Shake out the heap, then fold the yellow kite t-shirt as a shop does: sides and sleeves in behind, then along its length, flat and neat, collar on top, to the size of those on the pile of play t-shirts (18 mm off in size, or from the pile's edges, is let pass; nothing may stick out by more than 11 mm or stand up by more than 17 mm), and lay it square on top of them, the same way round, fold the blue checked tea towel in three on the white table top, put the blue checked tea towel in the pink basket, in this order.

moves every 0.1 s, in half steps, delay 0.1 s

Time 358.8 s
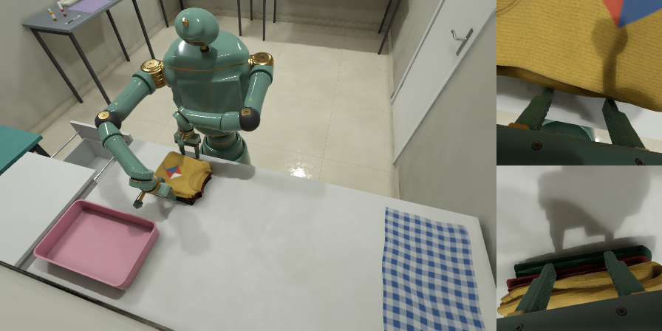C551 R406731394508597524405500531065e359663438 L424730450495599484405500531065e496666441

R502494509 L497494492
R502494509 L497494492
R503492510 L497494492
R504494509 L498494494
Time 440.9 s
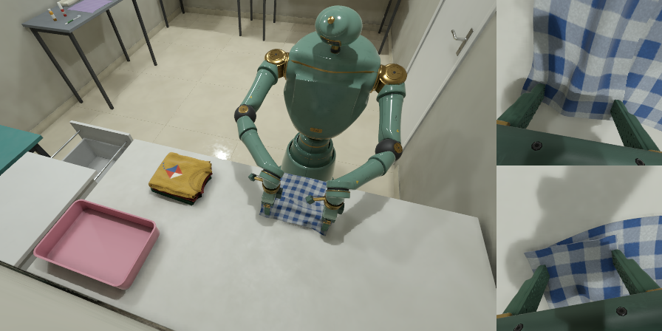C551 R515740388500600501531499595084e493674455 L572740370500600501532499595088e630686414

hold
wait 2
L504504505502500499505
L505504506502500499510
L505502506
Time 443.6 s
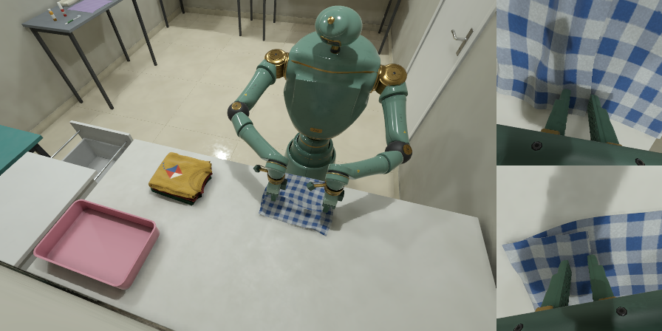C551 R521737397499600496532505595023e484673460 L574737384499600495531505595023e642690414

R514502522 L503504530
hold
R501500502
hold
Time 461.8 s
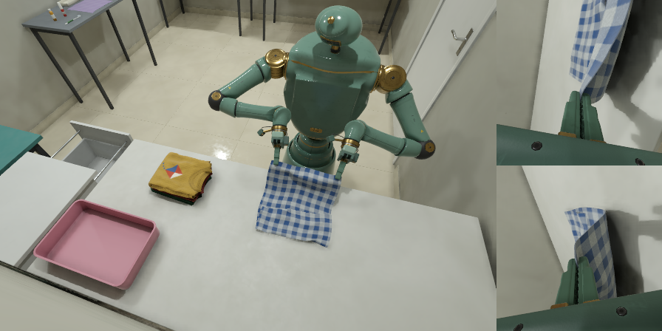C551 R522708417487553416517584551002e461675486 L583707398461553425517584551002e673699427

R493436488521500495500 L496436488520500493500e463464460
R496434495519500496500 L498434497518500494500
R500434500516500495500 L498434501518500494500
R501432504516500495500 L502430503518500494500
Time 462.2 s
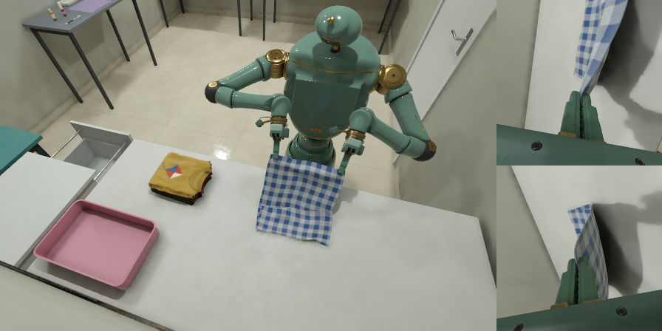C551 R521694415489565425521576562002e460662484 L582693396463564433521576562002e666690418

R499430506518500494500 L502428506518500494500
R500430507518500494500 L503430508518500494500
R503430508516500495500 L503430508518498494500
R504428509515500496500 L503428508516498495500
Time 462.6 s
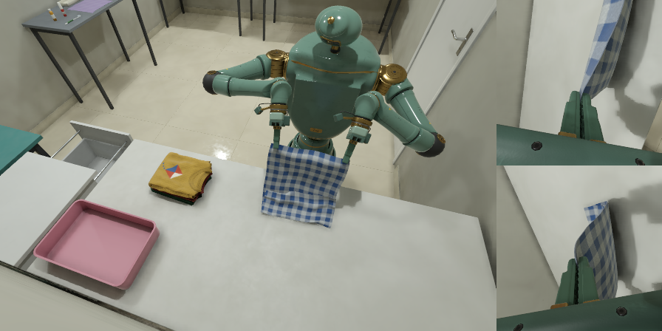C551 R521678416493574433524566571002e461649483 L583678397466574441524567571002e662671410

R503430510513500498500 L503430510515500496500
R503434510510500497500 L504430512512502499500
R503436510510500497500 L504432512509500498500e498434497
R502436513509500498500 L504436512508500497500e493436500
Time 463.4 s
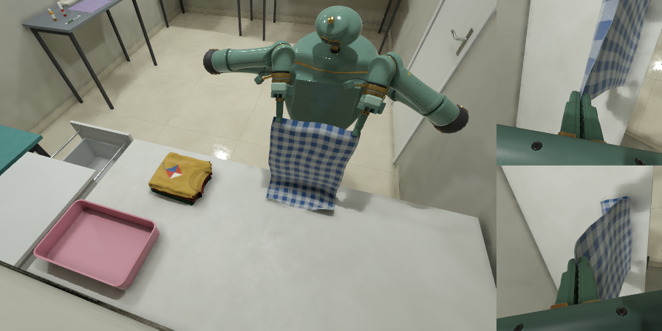C551 R523649422496582443526556579002e465627485 L585649403469582451526556578002e662640410

R507436527e508472507 L509436526504500499500e511426524
R509444528503500500500e512460516 L509442528
R509452528504500499500 L511448529503500500500
R509460528 L510460530503500498500
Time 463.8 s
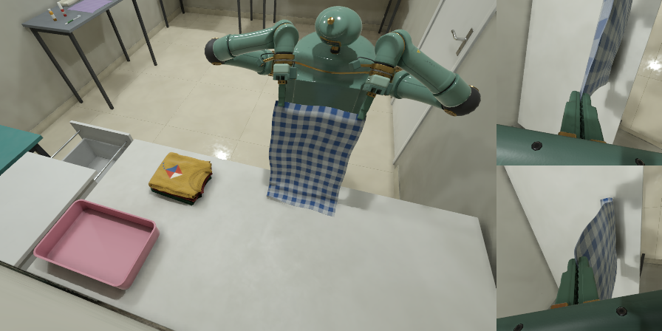C551 R525637428496583445526554580002e468618489 L587636409469583453526555580002e664626415

R509472528 L510472527503500498500
R507482527503500500500 L509482526e517466522
R507488527504500499500 L510486527503500500500
R509490528 L511490529
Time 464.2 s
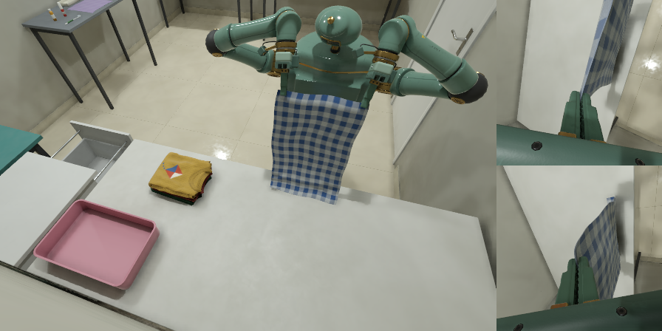C551 R527632434497584446526553581002e469614492 L589632415470584455527553581002e666619419

R507492530 L510492530
R507496530 L510494530502500499500
R507496530503502500500 L510496527
R504498519 L508498517502500499500
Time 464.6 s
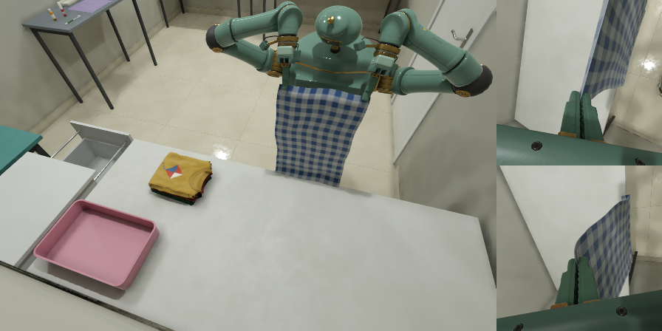C551 R529631441497585447527552581002e469612496 L591630421470584455527552581002e668616422

R502500506
hold
hold
hold
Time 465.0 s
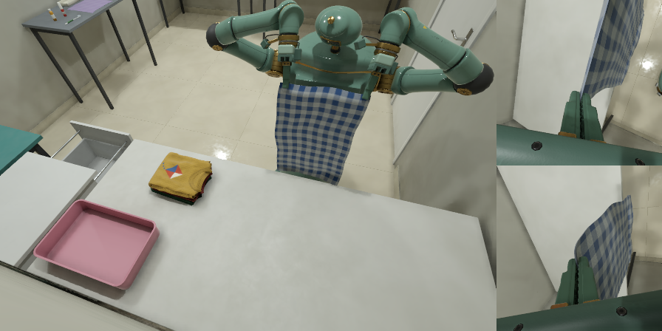C551 R529631441497585447527551581002e469611496 L591631422471585456527552581002e668616422

hold
hold
hold
hold
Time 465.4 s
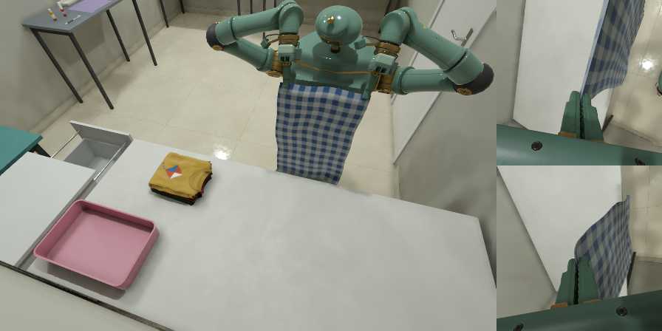C551 R529631441497585447527551581002e469611496 L591631422470585456527552581002e668616422

hold
hold
hold
hold
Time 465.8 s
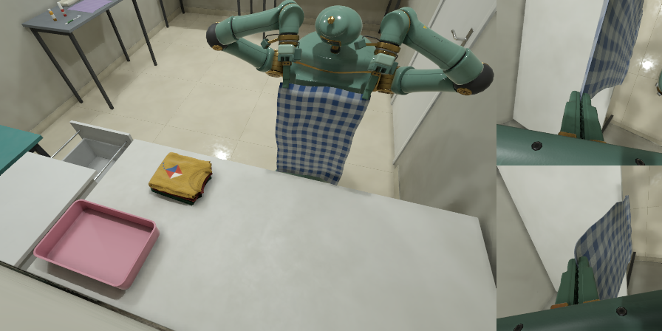C551 R529631441497585447527551581002e469611496 L591631422470585456527552581002e668616422

hold
hold
hold
hold
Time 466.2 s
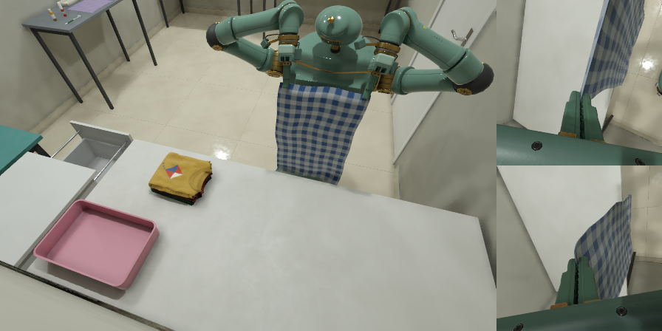C551 R529631441497585447527551581002e469611496 L591631422470585456527552581002e668616422

hold
hold
hold
hold
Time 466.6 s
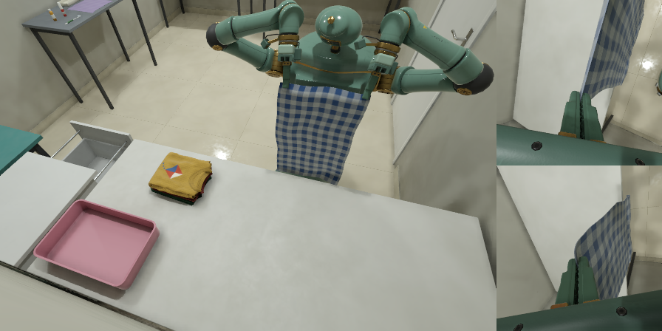C551 R529631441497585447527551581002e469611496 L591631422470585456527552581002e668616422

hold
R500496500498500501500 L501496502
R501484504492500503500 L504484505492500503500
R502472509486500505500 L503472508485500504500
R502472509486500505500 L504472509485500504500
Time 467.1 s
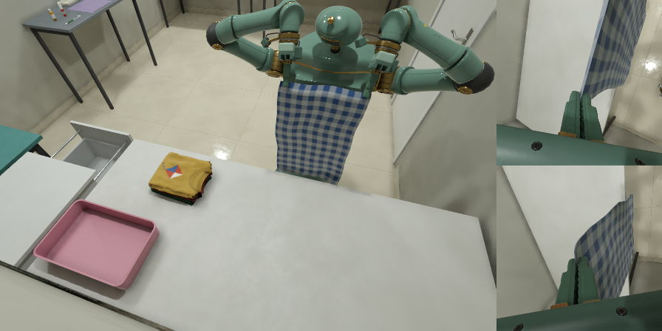C551 R529628442495582443526556578002e470610497 L592628422469582452526556578002e669614424

R502480506490500503500 L502480506490500503500
hold
R500500500500500500500 L502500499500498500500
R498504501503500500500 L501504502502498499500
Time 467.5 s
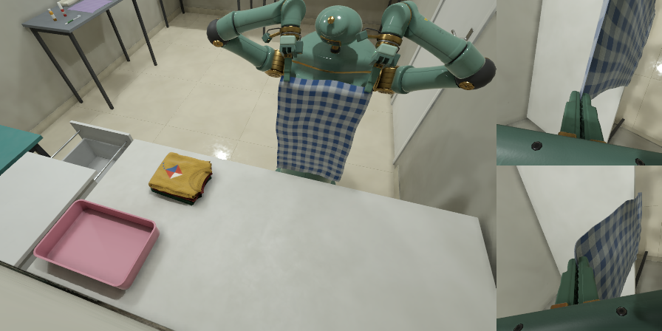C551 R530626442495579439525560576002e470609498 L592625423468579448525560576002e669613425

R498506501504500499500 L501506502504500499500
R498510501506500498500 L500510500506500498500
R500518500509500498500 L502516499508500497500
R500526500512500496500 L502526499512500496500
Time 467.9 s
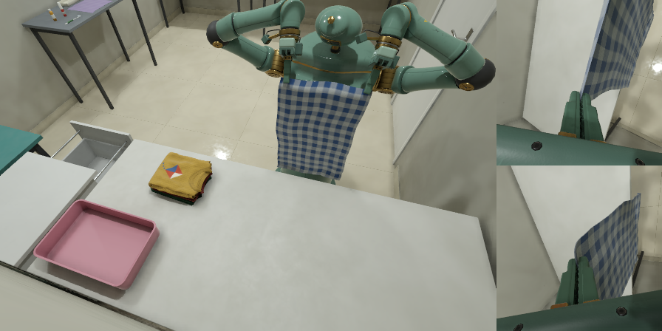C551 R530628442496582443526556578002e469610498 L592628423469582451526557578002e669613424

R500532500516500495500 L502532499516500495500
R499536498516500495500 L500536497518500494500
R498536497516500495500 L498538497515500494500e492522483
R498534497512500496500 L498534497511500494500
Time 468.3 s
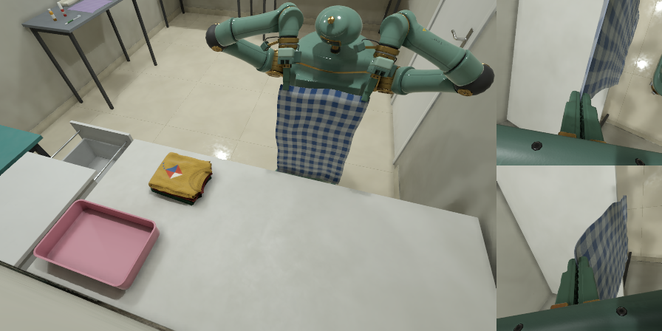C551 R529636441499588452528546584002e468613495 L591635422472588461528546584002e669618421

R496530495509500498500 L499530496508500497500
R496524491 L498524491
R495518484 L497518482502500499500
R492516476 L493516473
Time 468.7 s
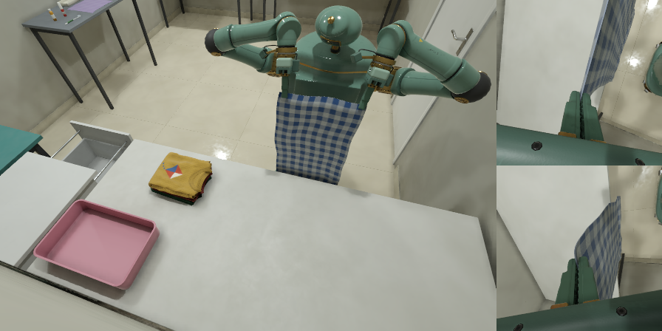C551 R529641439500590456528542586002e467616493 L591641420473590464528543586002e668622419

R488514467 L488516464
R485514459 L486514458498500501500
R487512455497500500500 L487514455
R487512455 L487514455497500500500
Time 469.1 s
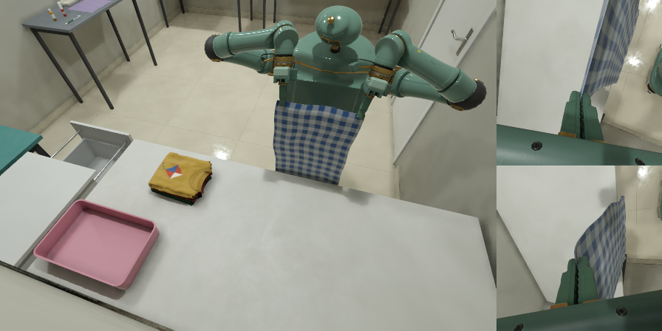C551 R526645430500590456528543586002e467620488 L588644411473589464528543586002e666627416

R484512455 L487514455e480530483
R485514456496500501500 L487514455496498501500
R487514455 L487514455
R487512455494500502500 L487514455496500501500
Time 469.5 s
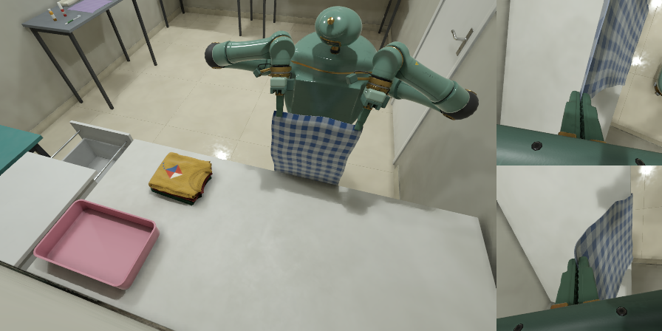C551 R522648420500589454528544585002e467625484 L584648401473589463528544585002e662633412

R484512455494500502500 L487514455494500502500
R483514453494500502500 L485516454494500502500
R484516452494500502500 L484516452494500502500
R485514454492500503500 L485516454492500503500
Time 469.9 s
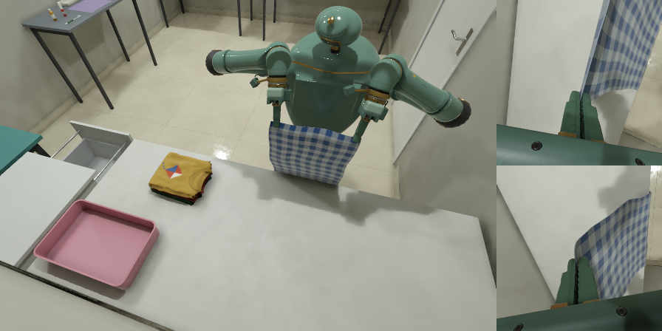C551 R519652410499587451527548584002e468630479 L581651391472587460528548584002e659640410

R485514454492500503500 L487514455491500502500
R487514455491500502500 L485514456491500502500e480540490
R486514458491500502500e504530482 L486516458492500503500
R487514460491500502500e506530481 L487516460492500503500
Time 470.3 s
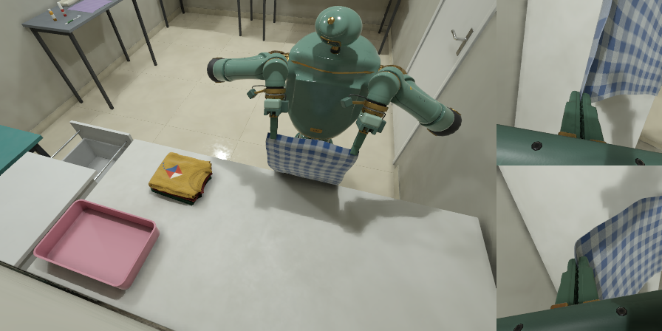C551 R516655400497584446527552581002e469636475 L578655381470584455527552581002e655648408

R490514463494500502500 L490514463492500503500
R488514464492500503500 L489516466491500502500
R488514464491500502500 L488516467491500502500
R488514467491500502500 L488514467492498503500
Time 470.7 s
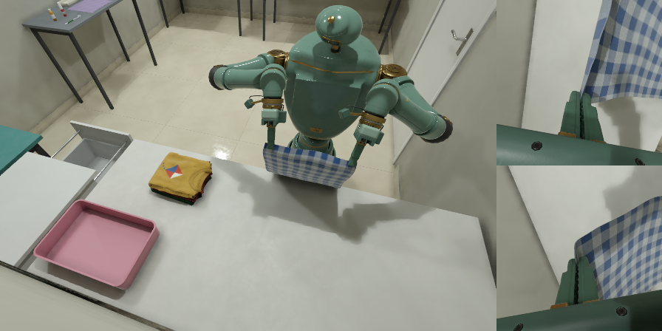C551 R513659392496582443526556578002e470641472 L575659373469581451526557578002e652654407

R489514468492500503500 L491514467492498503500
R492514469492500503500 L490514470492500503500
R493514470491500502500 L490516470491500502500
R491514472491500502500 L491516472491500502500
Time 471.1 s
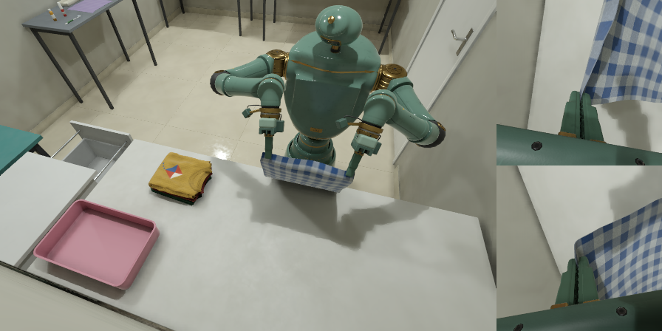C551 R511663385494579438525561575002e471645470 L573662366468578447525561575002e650659407

R492514476491500502500 L492512476492500503500
R495508486494500502500 L495508486494500502500
hold
hold
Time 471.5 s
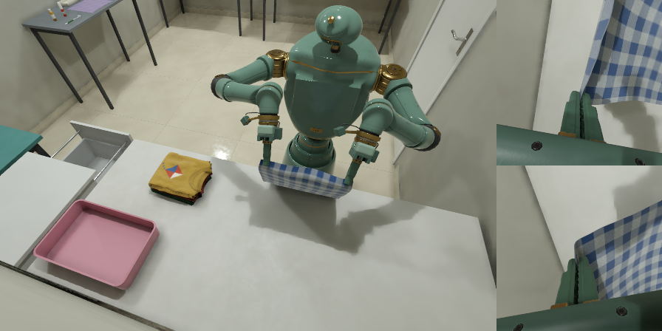C551 R509665381494576436524564573002e471648470 L572664362467576444524564573002e649662407

hold
hold
hold
hold
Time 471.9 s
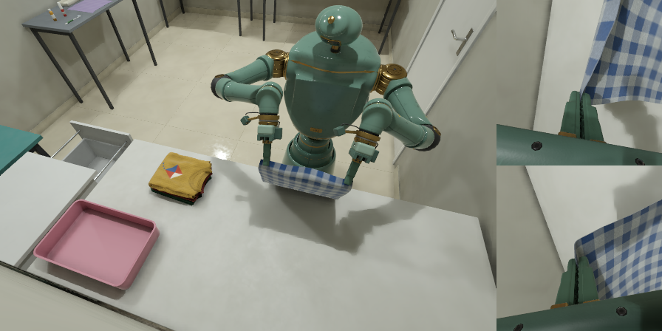C551 R509665381493576436524564573002e471648470 L572664362467576444524564573002e649662407

hold
hold
hold
hold
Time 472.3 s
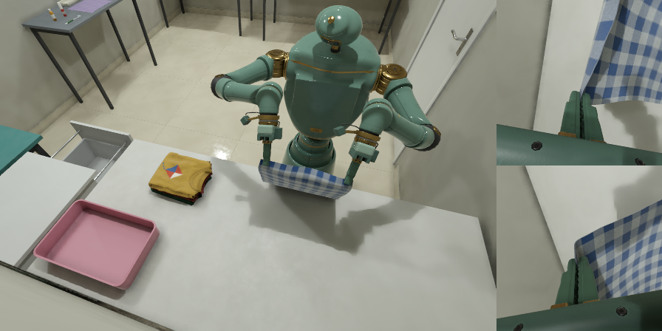C551 R509665382493576436524564573002e471648470 L572664362467576444524564573002e649662407

hold
hold
hold
hold
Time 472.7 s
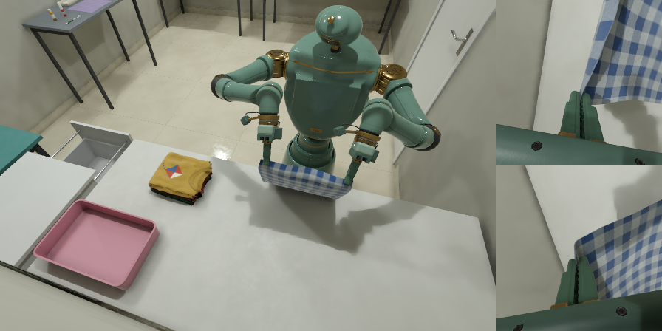C551 R509665382494576436524564573002e471648470 L572664362467576444524564573002e649662407

hold
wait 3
R499498496498500501500 L499498496498500501500
R498498491 L497498492
R498500491497500500500 L497498492498500501500
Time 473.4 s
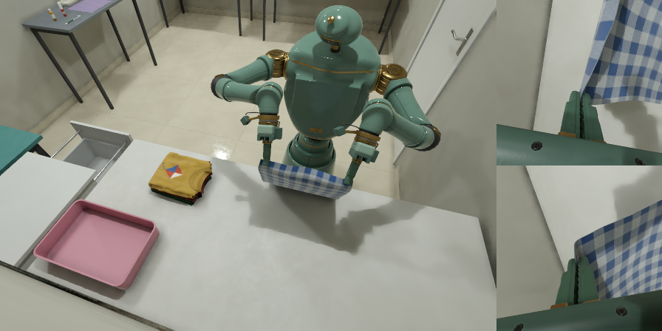C551 R509665381493576435524564573002e471648469 L571664362467576444524565573002e648663407

R497500492496500501500 L498498491496500501500
R497498492 L498498491
R497498492 L497498492
R496498491497500500500 L497498492498500501500
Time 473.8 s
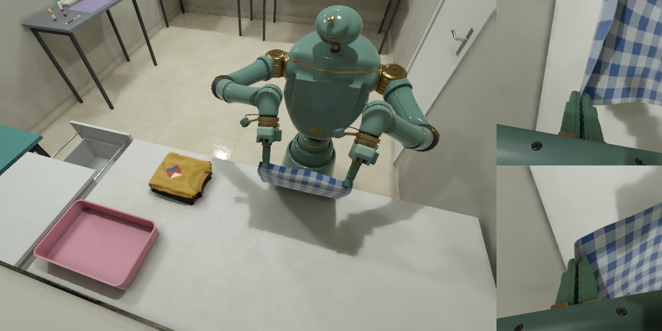C551 R509665379493575434523566572002e472649469 L571664359467575442524566572002e647663407

R497498492496500501500 L497498492497500502500
R499498496
hold
hold
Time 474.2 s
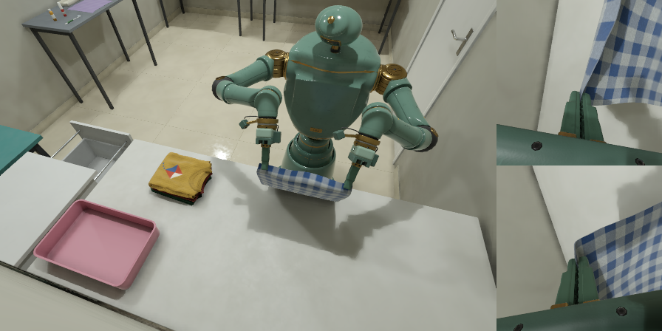C551 R508665377493574433523567571002e472649468 L570664358466574441523567571002e647664407

L500500500
hold
hold
hold
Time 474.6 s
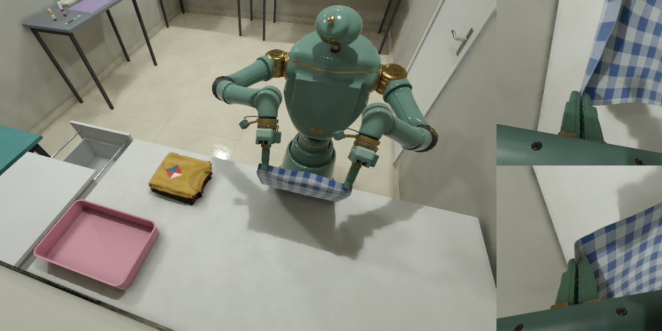C551 R508665377493574433523567571002e472649468 L570664358466574442523567571002e647664407

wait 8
R500498497 L499498498
R498498494 L498498494497500500500e492508499
R498498491498500501500 L498498491
R498498491 L498500491
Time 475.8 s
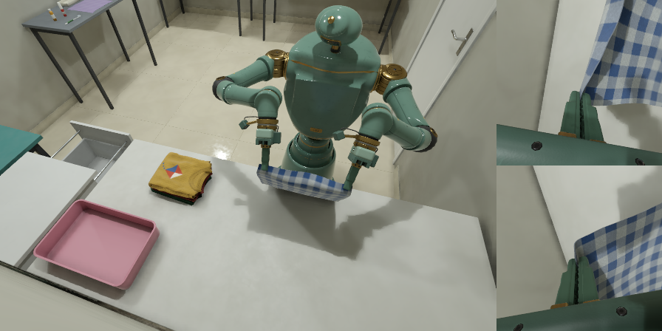C551 R508665376493574433523567571002e472650467 L570664357466573441523567570002e646665407

R498498491496500501500 L498496491498500501500
R498498494 L498498494
R498498497 L498498497498500501500
L499498498
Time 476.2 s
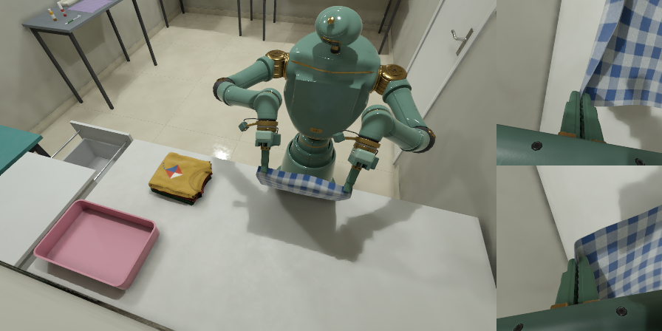C551 R507665374492572432523568570002e473650467 L569664355466573441523568570002e645665407

hold
hold
hold
hold
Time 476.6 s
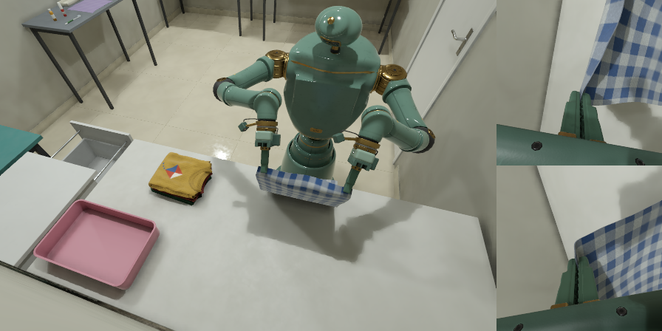C551 R507665374492572432523568570002e473650467 L569664355466573440523568570002e645665407

hold
hold
hold
hold
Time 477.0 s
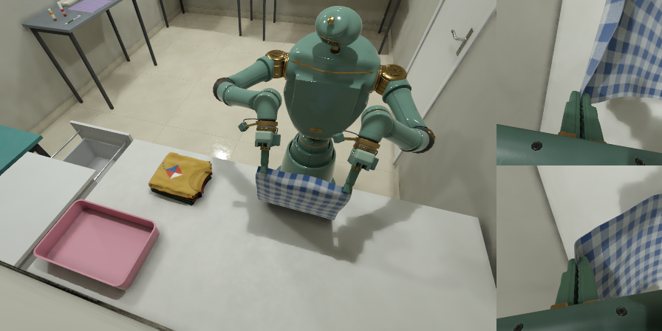C551 R507665374492572432523568570002e473650467 L569664355466573440523568570002e645665407

hold
hold
hold
hold
